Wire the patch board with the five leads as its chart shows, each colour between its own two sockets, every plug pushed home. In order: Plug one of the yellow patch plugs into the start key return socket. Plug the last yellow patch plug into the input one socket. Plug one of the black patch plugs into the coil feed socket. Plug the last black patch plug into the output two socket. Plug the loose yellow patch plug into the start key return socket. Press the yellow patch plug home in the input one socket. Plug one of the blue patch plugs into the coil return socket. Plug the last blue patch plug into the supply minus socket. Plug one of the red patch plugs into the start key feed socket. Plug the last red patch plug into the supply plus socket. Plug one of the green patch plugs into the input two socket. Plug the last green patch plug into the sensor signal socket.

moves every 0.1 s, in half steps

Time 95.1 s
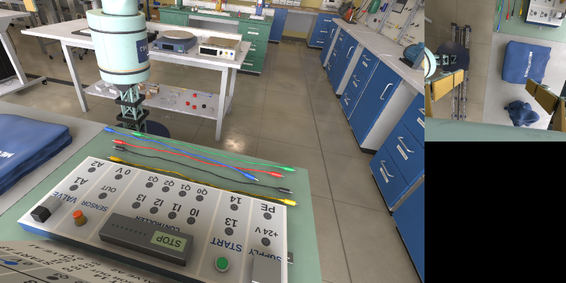C537 R357534424500600500475500403176e371363504

R500500500500500500460
R513500495503504499460
R535500487505510498460
R563502474510518498460
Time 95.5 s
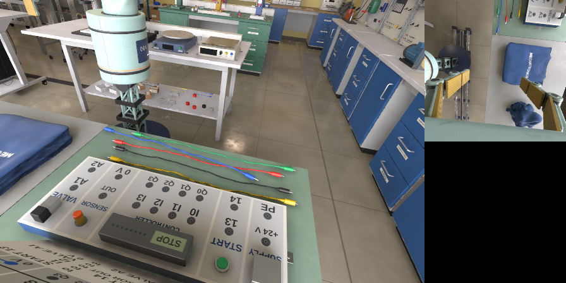C537 R362534423501600503470503405143e373364502

R585504464512526497460
R599508458515530496460
R602508457516530494460
R601510458516530494460
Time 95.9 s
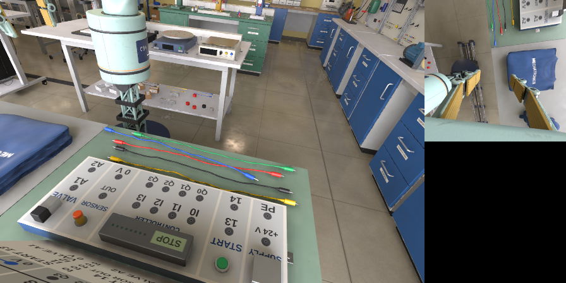C537 R383535414504599514449514415086e381370491

R601512458514530493460
R601514458513530491460
R601516458513530491460
R601518458515532491500
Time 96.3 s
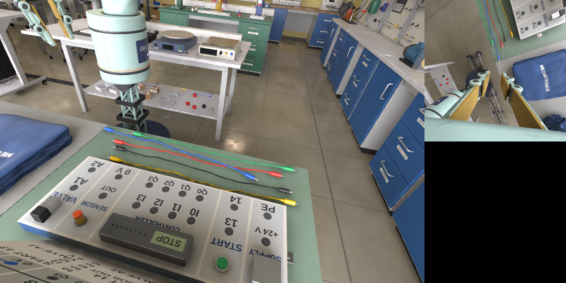C537 R405537405510597523432524431028e390379478

R602520457515532491500
R601522458513532491500
R601524458513532491500
R601524458515532491500
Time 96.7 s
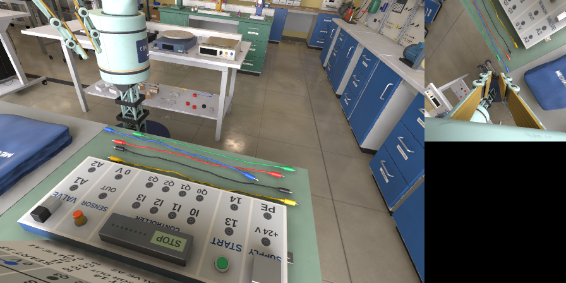C537 R424541397518594530420532449024e398391466

R599526458515534491500
R598528459514534489500
R598528459514536489500
R599530458514536489500
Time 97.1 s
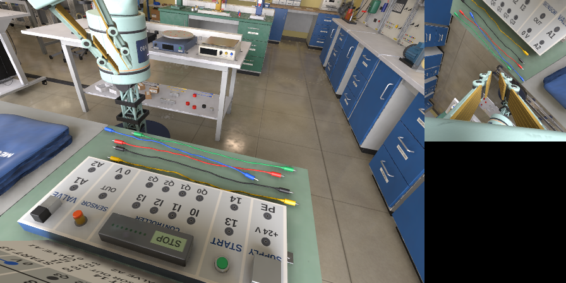C537 R448547387530588536411540478024e406405455

R598532459515536491500
R594532460515536491500
R594534460514536489500
R591534461514538489500
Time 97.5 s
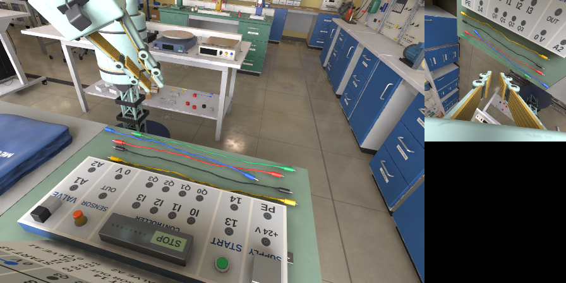C537 R469554379542583537410543506024e413419445

R588534461513538491500
R586536462513538491500
R585536464513538491500
R580536464513538491500
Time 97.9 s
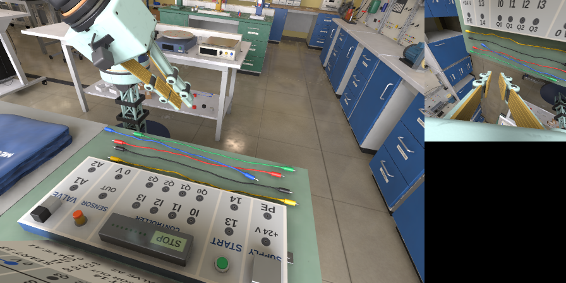C537 R488562371554577535416543534024e418432439

R576534465513538491500
R573534466513538491500
R572536467513538491500
R570536468513538491500
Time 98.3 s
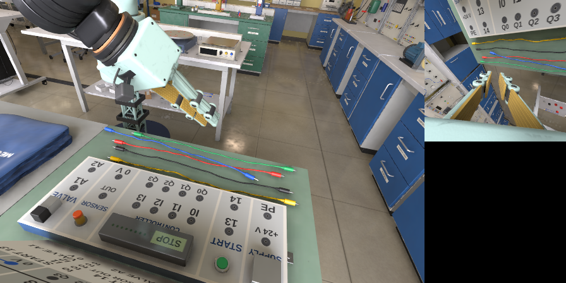C537 R504569364564571529430540559024e423443435

R565536468515538491500
R559536472515538491500
R556534473512538492500
R554534474512538492500
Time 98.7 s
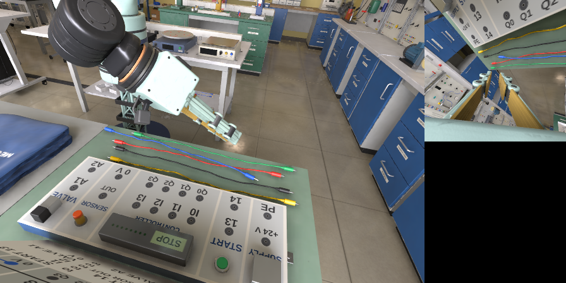C537 R517577358573565519449533579024e428451433

R551534475514538493500
R543532478514538493500
R540530481514538493500
R535532481513538495500
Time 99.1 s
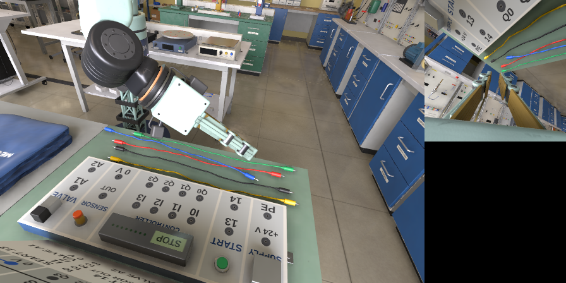C537 R527584354579561508473524593024e432455433

R532532484515538496500
R528526487515536496500
R524526487515536496500
R518526489515536496500
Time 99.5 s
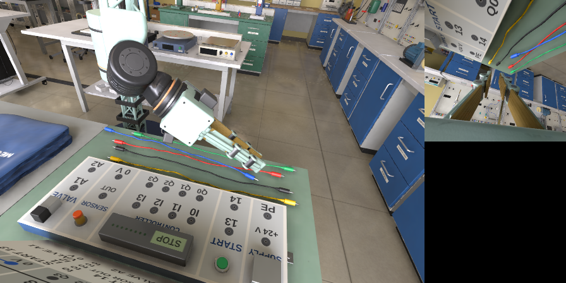C537 R533590351581558495498511599024e436457434

R513526491515536496500
R507522494512534497500
R503514497510526498500
R501508498507518499500
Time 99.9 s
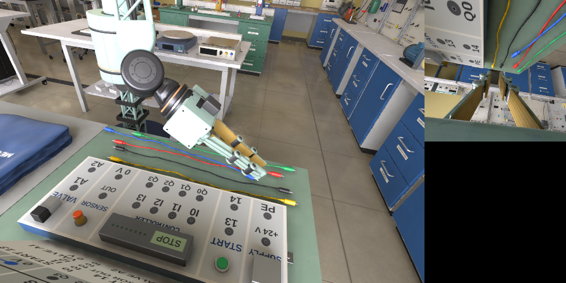C537 R535594350581557483520501598024e440456436

R499506497504512500500
R501504498502506501500
hold
R500502500500502500500
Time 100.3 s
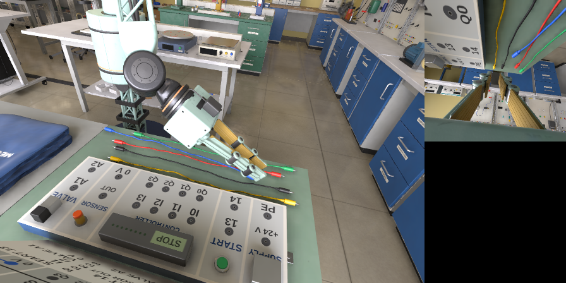C537 R535595350580557481524500597024e441455436

hold
hold
R503500497499500502496
R520506494
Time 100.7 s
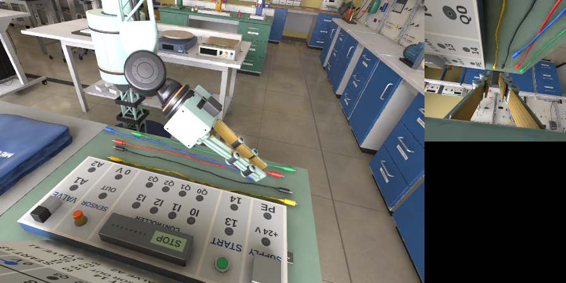C537 R536594350579557480524500597024e441455437

R541514488
R559526483
R568530476500502500500
R568540476
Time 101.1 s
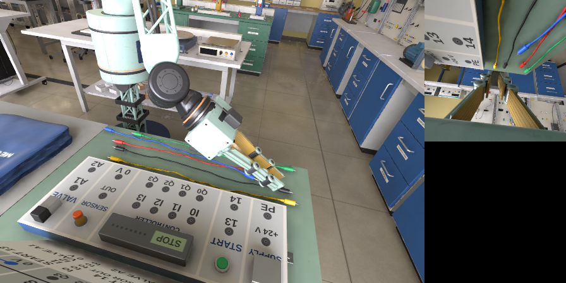C537 R549600346579558481524499597020e448464436

R565546479498504499500
R544542485
R526538492
R509532495
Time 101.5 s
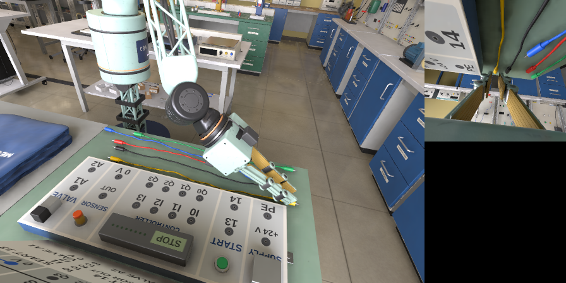C537 R557609343579558481524499597020e454477436

R503528497
R498520499
R497512501
hold
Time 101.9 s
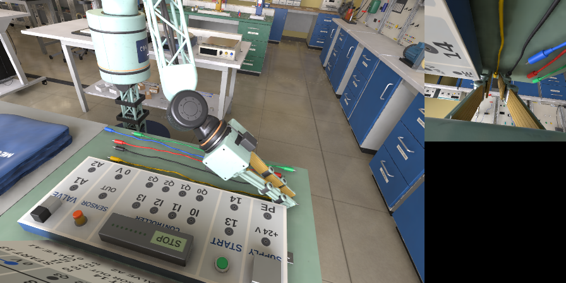C537 R557612343579557479525500597020e454480436

hold
R500506500499500502490
R500506500499500502490
R500506500502500501490
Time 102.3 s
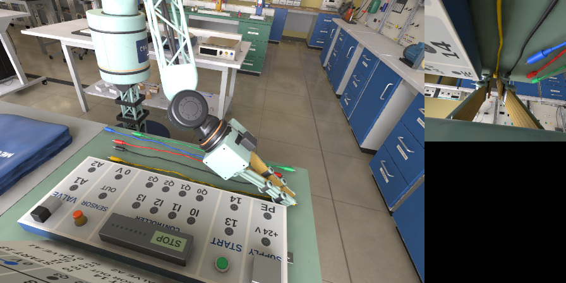C537 R557612343579557479525500597012e455480436

R499504497502500501487
hold
hold
hold
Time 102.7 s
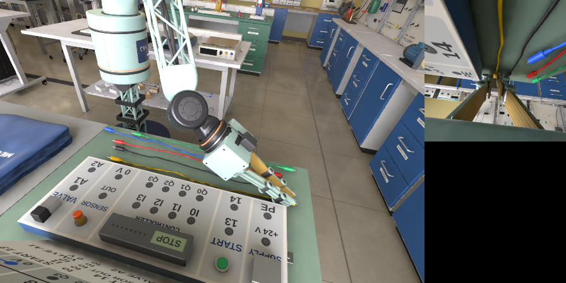C537 R557612343579557480525500597012e454480436

hold
R498496499
R496480498
R494456499497498505500
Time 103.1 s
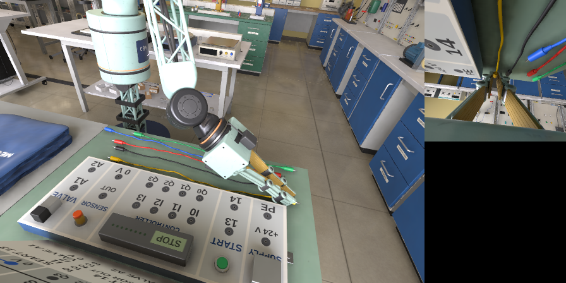C537 R557611343579557479525500597011e454479436

R491438500495492515500
R488436501494486523500
R484442501492482532500
R480450500490480535500
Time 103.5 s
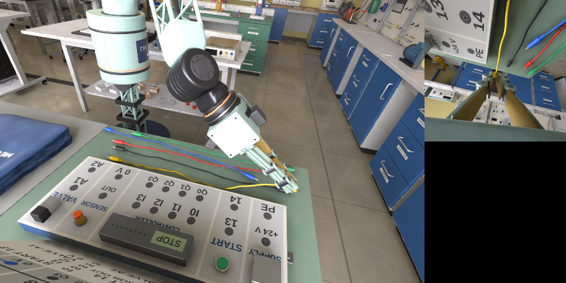C537 R554598343572567482516509598011e454465439

R477456498490480535500
R474464499490482535500
R471470500489482534500
R471476502488480536500
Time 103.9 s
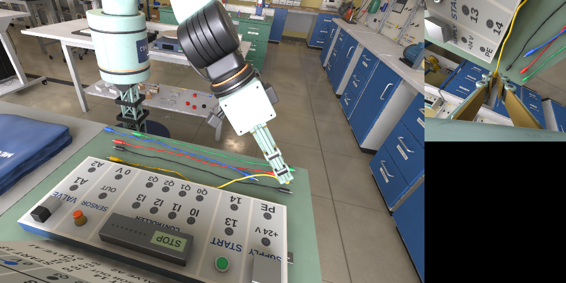C537 R549590343557581485499519598011e456456443

R470480499488480536500
R468484498487482538500
R467490500487482538500
R469494501488482536500
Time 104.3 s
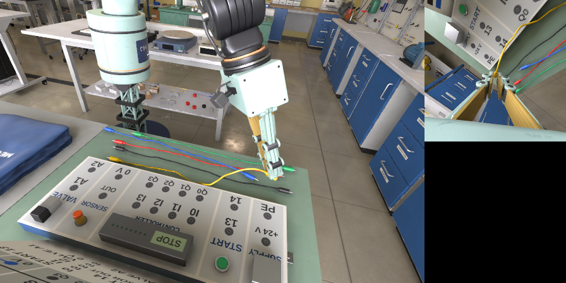C537 R541586343536592484476525594011e460452446

R468494498488482536500
R469496496487482538500
R471498496487482538500
R475502497487482538500
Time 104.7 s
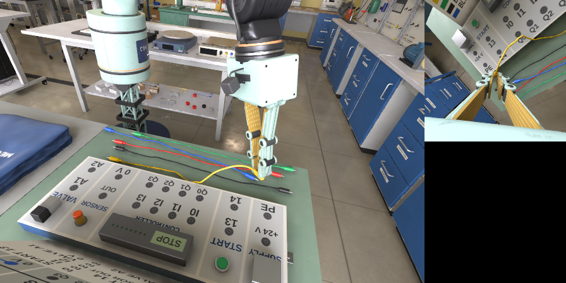C537 R535586343516597480457525587011e465452450

R476502495487482538500
R478504494485482537500
R479508493485482537500
R481508493485482537500
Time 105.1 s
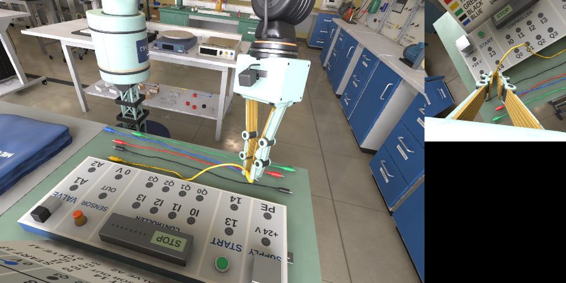C537 R530587342496596472439520577011e472455453

R485508493485482537500
R486510491485482537500
R489510490485482537500
R492512490486482535500
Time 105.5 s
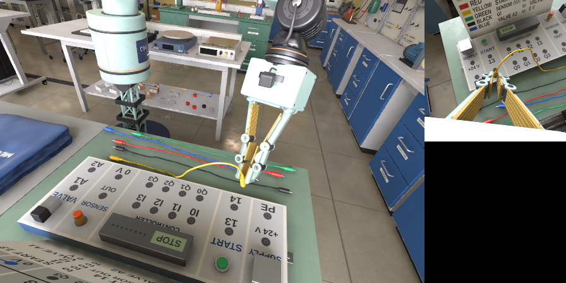C537 R528589340480591464427511567011e480461456

R493512490483482536500
R492514483486484531500
R488518473489490519500
R486518474494496508500
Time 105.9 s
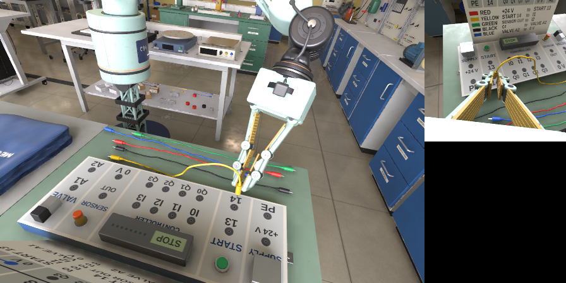C537 R525592336467582454419500558011e486471458

R491518485497498503500
R499514497
R502512501
R500508500
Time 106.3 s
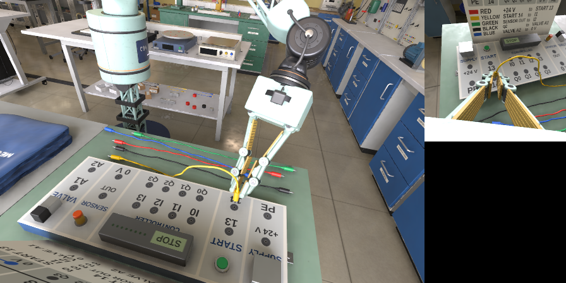C537 R525595335466581453418500558011e486474457

hold
R500500500
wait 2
R500510500
R501518498
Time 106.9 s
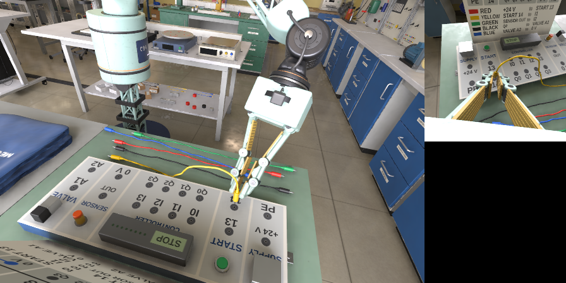C537 R525596335466582453418500558011e486475457

R501520498
R501514498
R502518501
R500526500
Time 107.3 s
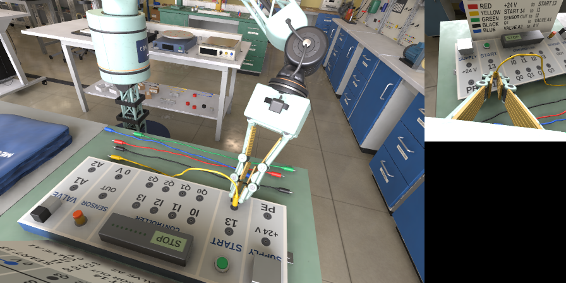C537 R525600335466581453418500558011e487478456

R500528500
R500526500
R500524500
hold
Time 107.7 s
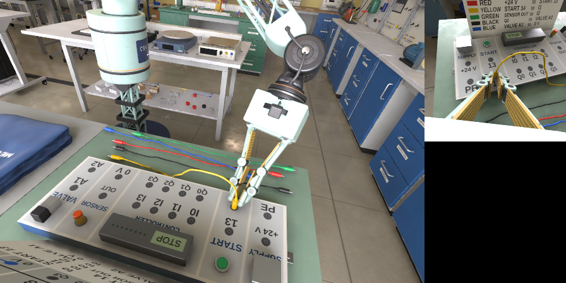C537 R525602335465580452419500558012e487481457

hold
hold
R500510500
R500506500503500499512
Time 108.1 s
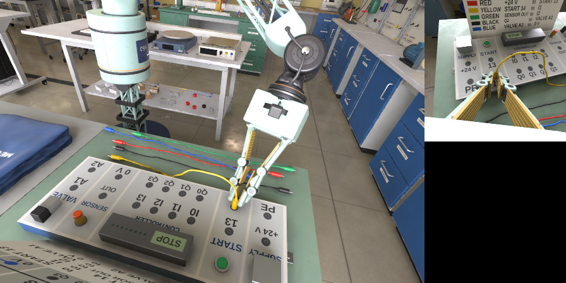C537 R525602335465581452418500558011e487481456

R500504500
hold
hold
R499498502
